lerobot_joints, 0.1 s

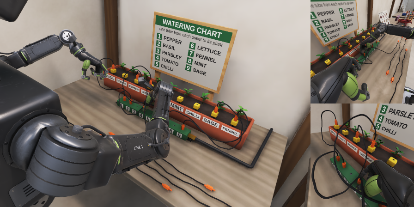R joints 55 3 -40 54 52 -60 10, 625 40 58, -18 37 -91, 91 41 -2, 15, tips 15 26 124, 16 68 125, 7 44 71, -10 41 62, -21 39 56. L joints 52 54 -37 90 100 -79 2, 484 236 188, -34 -40 -85, -82 57 7, 27, tips 16 -18 107, 17 -76 108, 6 -43 75, -10 -40 66, -21 -39 59. Torso joints 414. Base. Camera -80 -469 664, 70 45 -56, 58 -81 8
{"right_j1.pos": 55.1, "right_j2.pos": 3.1, "right_j3.pos": -40.0, "right_j4.pos": 54.2, "right_j5.pos": 52.0, "right_j6.pos": -60.4, "right_j7.pos": 10.4, "right_grip.pos": 16, "right_thumb_x.pos": 14.9, "right_thumb_y.pos": 25.9, "right_thumb_z.pos": 124.5, "right_index_x.pos": 15.9, "right_index_y.pos": 68.2, "right_index_z.pos": 125.4, "right_middle_x.pos": 6.7, "right_middle_y.pos": 44.3, "right_middle_z.pos": 70.6, "right_ring_x.pos": -9.7, "right_ring_y.pos": 40.7, "right_ring_z.pos": 61.5, "right_little_x.pos": -20.9, "right_little_y.pos": 39.5, "right_little_z.pos": 55.7, "left_j1.pos": 52.0, "left_j2.pos": 54.2, "left_j3.pos": -36.7, "left_j4.pos": 90.3, "left_j5.pos": 100.0, "left_j6.pos": -79.3, "left_j7.pos": 1.8, "left_grip.pos": 28, "left_thumb_x.pos": 16.2, "left_thumb_y.pos": -18.0, "left_thumb_z.pos": 106.7, "left_index_x.pos": 16.5, "left_index_y.pos": -75.8, "left_index_z.pos": 107.9, "left_middle_x.pos": 5.7, "left_middle_y.pos": -43.4, "left_middle_z.pos": 74.6, "left_ring_x.pos": -9.8, "left_ring_y.pos": -40.2, "left_ring_z.pos": 65.8, "left_little_x.pos": -21.2, "left_little_y.pos": -39.0, "left_little_z.pos": 59.4, "t1.pos": 413.6, "forward.pos": 0.0, "left.pos": 0.0, "turn_left.pos": 0.0}

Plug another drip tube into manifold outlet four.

{"right_j1.pos": 56.2, "right_j2.pos": 4.1, "right_j3.pos": -39.3, "right_j4.pos": 55.1, "right_j5.pos": 52.7, "right_j6.pos": -62.2, "right_j7.pos": 10.4, "right_grip.pos": 27, "right_thumb_x.pos": 14.9, "right_thumb_y.pos": 19.9, "right_thumb_z.pos": 124.5, "right_index_x.pos": 14.9, "right_index_y.pos": 73.2, "right_index_z.pos": 125.4, "right_middle_x.pos": 5.7, "right_middle_y.pos": 44.3, "right_middle_z.pos": 72.7, "right_ring_x.pos": -9.8, "right_ring_y.pos": 40.7, "right_ring_z.pos": 63.5, "right_little_x.pos": -20.6, "right_little_y.pos": 39.5, "right_little_z.pos": 56.5, "left_j1.pos": 52.0, "left_j2.pos": 54.2, "left_j3.pos": -36.7, "left_j4.pos": 90.4, "left_j5.pos": 100.0, "left_j6.pos": -79.3, "left_j7.pos": 1.9, "left_grip.pos": 28, "left_thumb_x.pos": 16.9, "left_thumb_y.pos": -17.8, "left_thumb_z.pos": 106.4, "left_index_x.pos": 16.3, "left_index_y.pos": -75.7, "left_index_z.pos": 108.1, "left_middle_x.pos": 5.7, "left_middle_y.pos": -43.4, "left_middle_z.pos": 74.7, "left_ring_x.pos": -9.8, "left_ring_y.pos": -40.2, "left_ring_z.pos": 65.3, "left_little_x.pos": -20.7, "left_little_y.pos": -39.1, "left_little_z.pos": 58.7, "t1.pos": 413.6, "forward.pos": 0.0, "left.pos": 0.0, "turn_left.pos": 0.0}
